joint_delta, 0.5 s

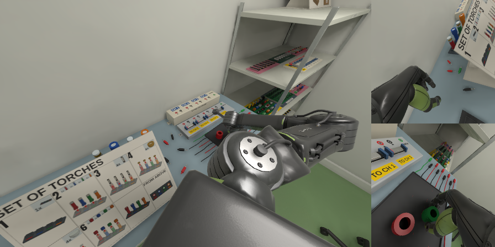R joints 102 129 -130 111 -147 75 -67, 94 -646 26, 0 0 -100, -34 -94 -1, 35, tips 15 22 124, 24 71 126, 6 71 126, -10 40 66, -22 39 60. L joints 98 48 -98 83 114 -56 -31, 556 194 232, 0 0 -100, -50 87 0, 13, tips 15 -27 124, 15 -66 125, 7 -44 74, -10 -40 66, -21 -39 60. Torso joints 465. Base. Head -59 44. Camera 63 -72 618, 37 -62 -70, -86 -51 0

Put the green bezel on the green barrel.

R482506534516516513489479t502524494i498486497m500487496r500500496l501501496 L500500500500500500500499t500500500i499500500m500500500r500500500l500500500 B500500500 E501500
